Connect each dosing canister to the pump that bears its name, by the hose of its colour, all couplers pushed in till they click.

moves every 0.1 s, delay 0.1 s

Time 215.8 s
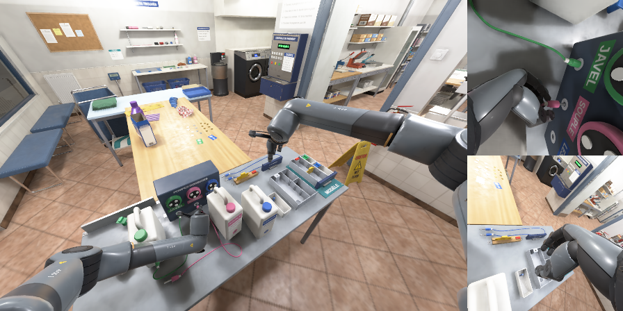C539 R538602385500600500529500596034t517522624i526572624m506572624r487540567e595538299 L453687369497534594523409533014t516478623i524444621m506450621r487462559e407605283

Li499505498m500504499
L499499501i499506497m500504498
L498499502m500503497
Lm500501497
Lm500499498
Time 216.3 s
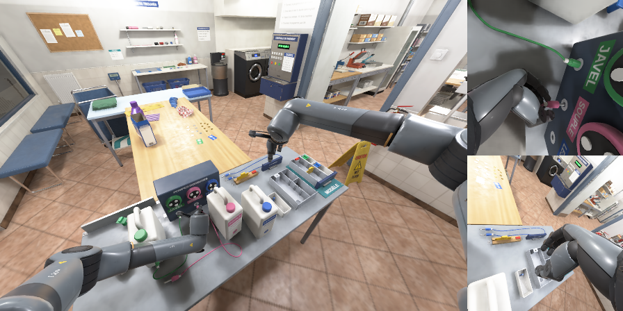C539 R538602385500600500529500596034t517522624i526572624m506572624r487540567e595538299 L453687369497534594523409534012t516478623i524446620m506453620r487462559e407605283

Lm500497499
Lm500497500
Lt502489501i499509499m500497500
Lt504479499i499512496m500499501
Lt504480499i499512496m500501501
Lt504481497i499516492m500504501
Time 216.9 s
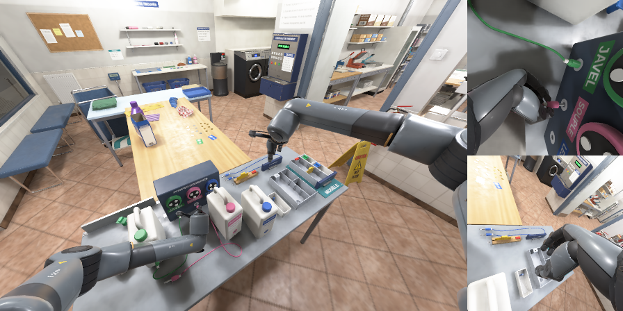C539 R538602385500600500529500596034t517522624i526572624m506572624r487540567e595538299 L453687369497534594523409534006t517470624i524447621m506448619r487462559e407605283

L500499502t506471492i499516491m500506499
Lt507466487m500509497
Lt508461482m500510494
Lt509458478m500512491
Lt509459477i499517491
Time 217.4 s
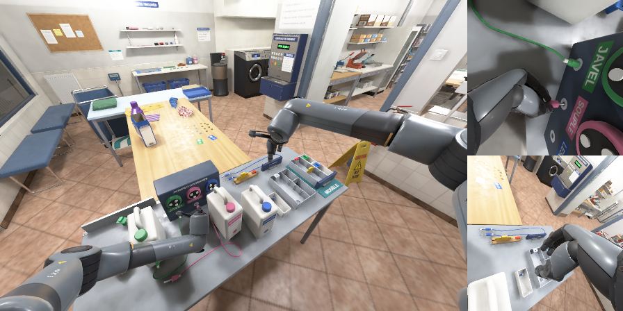C539 R538602385500600500529500596034t517522624i526572624m506572624r487540567e595538300 L453686370497533594524409533002t518465625i524445622m506449622r487462559e407605284

hold
hold
hold
hold
Lt499509500i500504501m500494505
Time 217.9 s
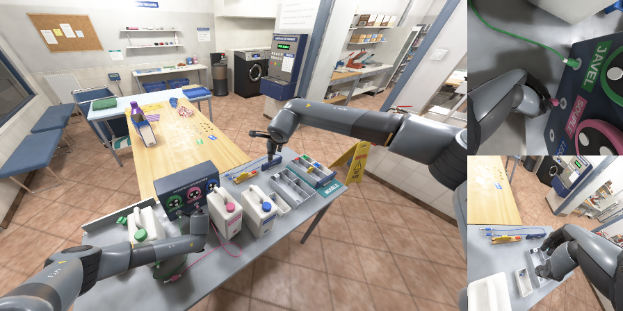C539 R538602385500600500529500596034t517522624i526572624m506572624r487540567e595538300 L453686370497533594524409533000t521460623i525439623m506450620r487462559e407605284

Lt497518499m500492506
Lm500490506
Lt497517498m500490505
Lt500504500i500502500m500500499
Lt501496501m500505497
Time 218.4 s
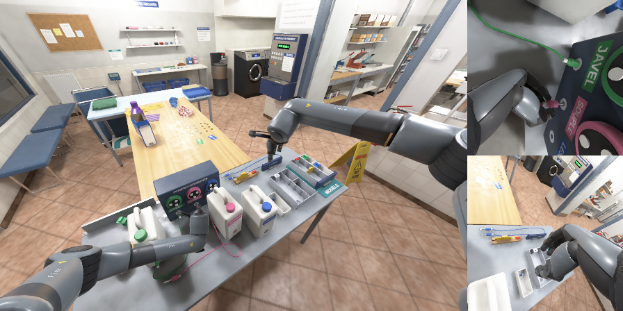C539 R538602385500600500529500596034t517522624i526572624m506572624r487540567e595538299 L453687370497534594523409533020t518477622i525441625m506440627r487462559e407605284

Lt501492502i500503500m500507496
hold
hold
Li500503500
Lt500499500
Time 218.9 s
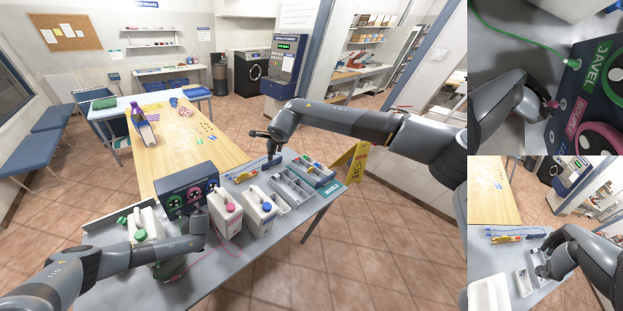C539 R538602385500600500529500596034t517522624i526572624m506572624r487540567e595538299 L453687370497534594523409533012t519472624i524442626m506445624r487462559e407605284

hold
Lm500501500
L502501501i500503500
L503501502
hold
hold
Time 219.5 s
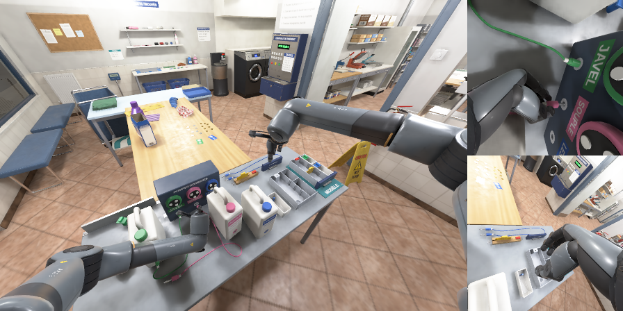C539 R538602385500600500529500596034t517522624i526572624m506572624r487540567e595538300 L453687370497534594523409533011t519471624i524442627m506446624r487462559e408605284

L501500501
hold
Lt501494500i501492501m500505495
Lt502487499i500497500
Lt502483498i500498500m500505496
Lt503481497i500505498m500505496
Lt503479496i499508498m500506495
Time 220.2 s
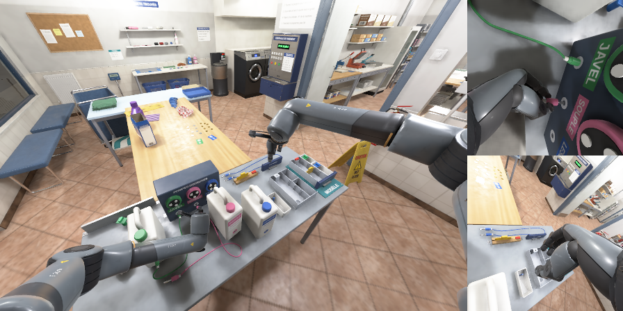C539 R538602385500600500529500596034t517522624i526572624m506572624r487540567e595538299 L453687370497534594523409533004t520463624i525436628m506449620r487462559e408605284

R499500500 Lt504476492m500508494
Lt505474490m500508495
Lt504478489i499511497m500507497
hold
hold
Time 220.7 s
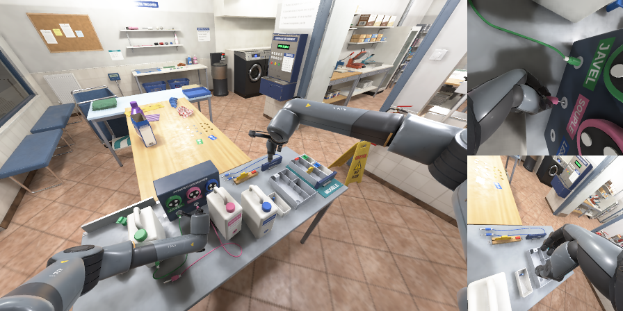C539 R538602385500600500529500596034t517522624i526572624m506572624r487540567e595538300 L454687370497533594524409533000t521458624i525432628m506453618r487462559e408605284

hold
hold
Lt500500499m500496503
L499501499t500500498m500494504
Lt500499497m500492505
Lt501495496m500493503
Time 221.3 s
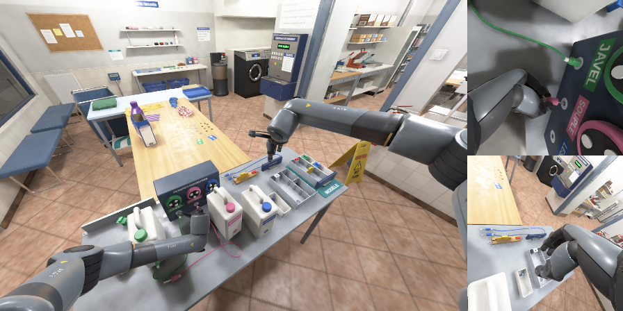C539 R538602385500600500529500596034t517522624i526572624m506572624r487540567e595538299 L453687370497534594523409533005t520463623i525436627m506448621r487462559e408605284

Lt502489496m500499500
Lt502484496m500504498
L500499500
hold
Lm500503498
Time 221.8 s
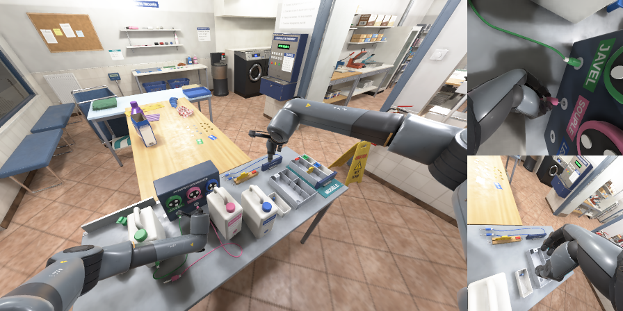C539 R538602385500600500529500596034t517522624i526572624m506572624r487540567e595538300 L453687370497534594523409533002t520460623i525434627m506449621r487462559e408605284

Lm500504497
Lm500505496
Li499511497m500505496
hold
L500500500m500502499
Lm500494506
Li499516495m500491507
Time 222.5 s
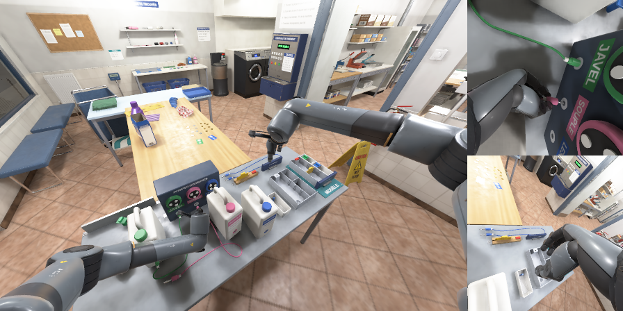C539 R538602385500600500529500596034t517522624i526572624m506572624r487540567e595538300 L453687370497534594523409533000t520460623i525434627m506452618r487462559e408605284

Lm500488507
Lm500492505
L500499500i499515495m500500501
Lm500505498
Li499514496m500505497
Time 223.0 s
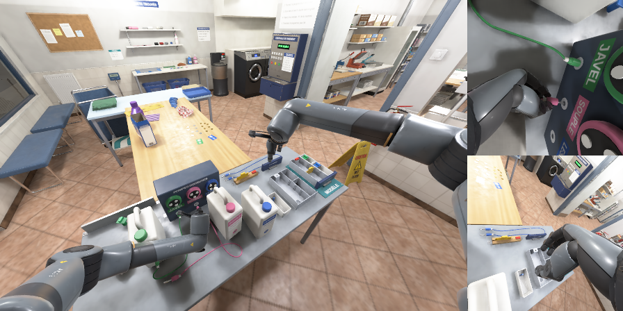C539 R538602385500600500529500596034t517522624i526572624m506572624r487540567e595538299 L453687370497534594523409533006t519460623i525435627m506441627r487462559e408605284

hold
hold
hold
L501497501497497498500
L502495502495495497500
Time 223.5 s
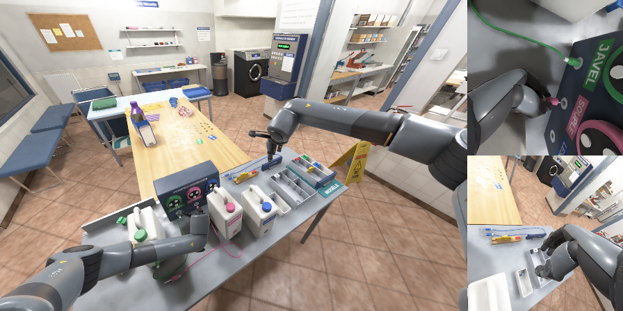C539 R538602385500600500529500596034t517522624i526572624m506572624r487540567e595538299 L453687370497534594523409534003t519460623i525435627m506446624r487462559e408605284

L501496503496497497500
L499499503
L497500504
L496500505
L496500506
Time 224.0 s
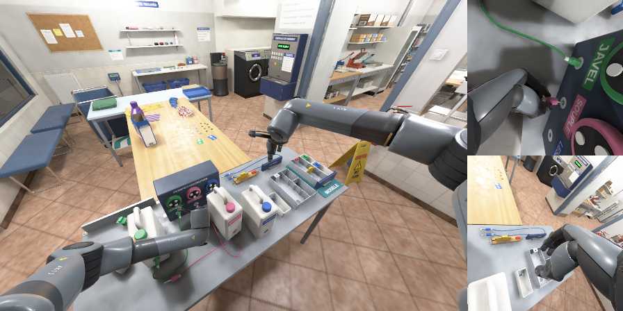C539 R538602385500600500529500596034t517522624i526572624m506572624r487540567e595538300 L453686371495539592518410539003t519460623i525435627m506446624r487462559e408604286

L495500508
L494500509
L494500509
L495500507
hold
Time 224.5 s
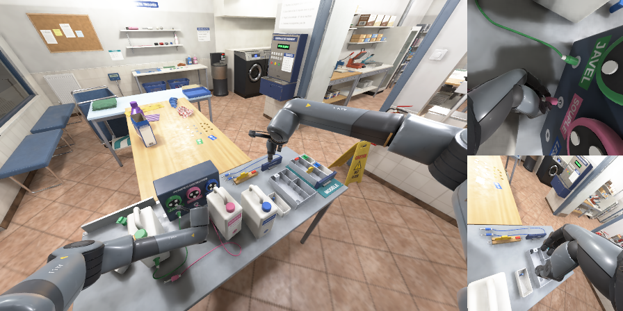C539 R538602385500600500529500596034t517522624i526572624m506572624r487540567e595538300 L452686373495539592518410540003t518460623i525434627m506446624r487462559e408604286

L498499503
L499499501
L500500500
hold
L499499501
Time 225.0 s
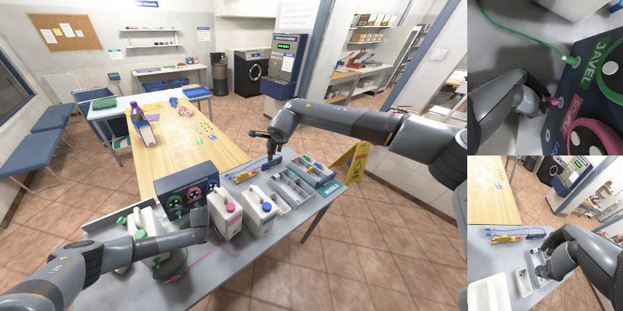C539 R538602385500600500529500596034t517522624i526572624m506572624r487540567e595538299 L453686372494539592518410539003t518460623i525434627m506446624r487462559e408604286

hold
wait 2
L498500503
L497499505
L495499506
L494500508
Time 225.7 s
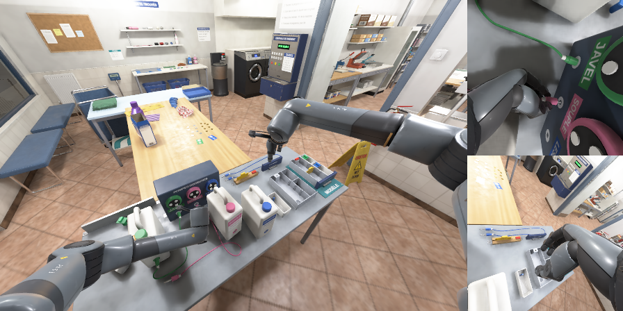C539 R538602385500600500529500596034t517522624i526572624m506572624r487540567e595538300 L453686373495539592518410540003t518460623i525434627m506446624r487462559e408604286

L493500510
L492499512
L491499513m500501499
L491500514m500502499
R498501502 L491500512m500503498
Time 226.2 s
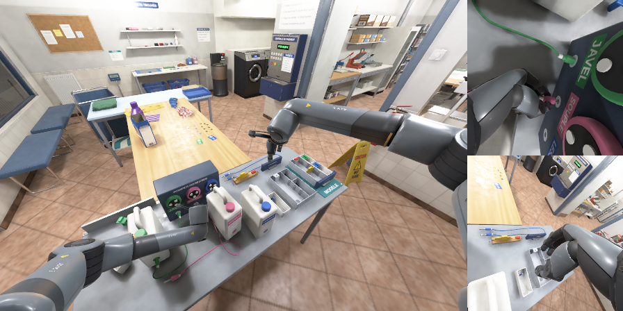C539 R538602385500600500529500596034t517522624i526572624m506572624r487540567e594538300 L451686375495539592518410540003t518459622i525434627m506445624r487462559e408603288

R498501502 L491499511m500503498
Lm500503498
L492499508m500503499
L495499503
L498499499
